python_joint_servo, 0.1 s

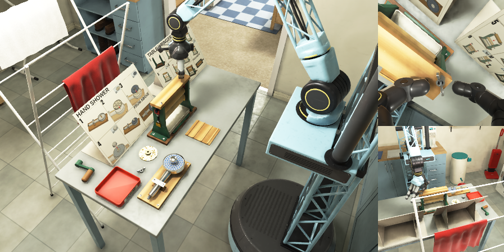R joints 12 32 11 104 -9 44 58, 711 -41 246, 0 0 -100, 58 -81 0, 34, tips 0 -29 158, 30 124 157, 0 28 160, -30 124 158. Torso joints 584. Camera 64 1009 1160, 34 -60 -73, -87 -49 0
arm.servo_j([0.213, 0.564, 0.195, 1.820, -0.151, 0.769, 1.007])
arm.gripper.move(0.034)
arm.move_thumb(0.000, -0.029, 0.158)
arm.move_index(0.030, 0.124, 0.157)
arm.move_middle(0.000, 0.028, 0.160)
arm.move_ring(-0.030, 0.124, 0.158)
torso.move(0.584)

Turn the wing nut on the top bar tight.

arm.servo_j([0.241, 0.557, 0.228, 1.826, -0.174, 0.775, 0.936])
arm.gripper.move(0.053)
arm.move_thumb(0.000, -0.040, 0.164)
arm.move_middle(0.000, 0.039, 0.166)
arm.move_ring(-0.030, 0.126, 0.156)
